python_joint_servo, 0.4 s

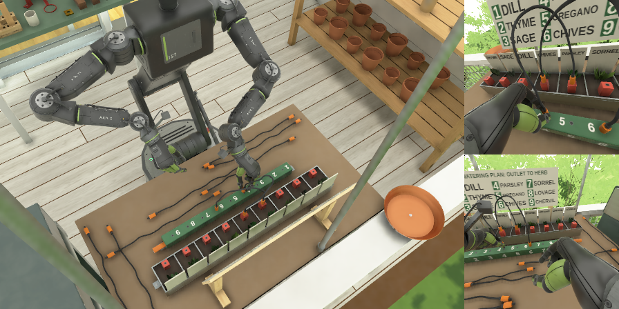R joints 82 76 -106 134 21 -47 125, 442 -213 954, 26 56 -79, 91 -42 0, 15, tips 15 26 125, 15 68 125, 7 43 74, -10 40 66, -21 40 59. L joints 66 5 -82 72 23 -74 113, 610 -55 878, 22 -35 -91, -85 -53 -1, 0, tips 20 -37 124, 16 -58 125, 6 -45 62, -10 -42 56, -22 -41 51. Torso joints 443. Base. Camera 1137 -503 2206, -43 31 -85, 55 83 3
right.servo_j([1.437, 1.322, -1.847, 2.335, 0.373, -0.823, 2.187])
right.gripper.move(0.015)
right.move_thumb(0.015, 0.026, 0.125)
right.move_index(0.015, 0.068, 0.125)
right.move_middle(0.007, 0.043, 0.074)
right.move_ring(-0.010, 0.040, 0.066)
right.move_little(-0.021, 0.040, 0.059)
left.servo_j([1.148, 0.093, -1.438, 1.254, 0.405, -1.286, 1.980])
left.gripper.move(0.000)
left.move_thumb(0.020, -0.037, 0.124)
left.move_index(0.016, -0.058, 0.125)
left.move_middle(0.006, -0.045, 0.062)
left.move_ring(-0.010, -0.042, 0.056)
left.move_little(-0.022, -0.041, 0.051)
torso.move(0.443)
base.move(0.000, 0.000, 0.000)

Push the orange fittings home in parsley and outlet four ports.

right.servo_j([1.439, 1.321, -1.847, 2.333, 0.376, -0.822, 2.184])
right.move_index(0.015, 0.068, 0.126)
right.move_ring(-0.010, 0.041, 0.066)
left.servo_j([1.144, 0.093, -1.450, 1.263, 0.377, -1.291, 1.996])
left.move_thumb(0.021, -0.075, 0.103)
left.move_index(0.024, -0.019, 0.102)
left.move_ring(-0.011, -0.043, 0.056)
left.move_little(-0.021, -0.041, 0.051)
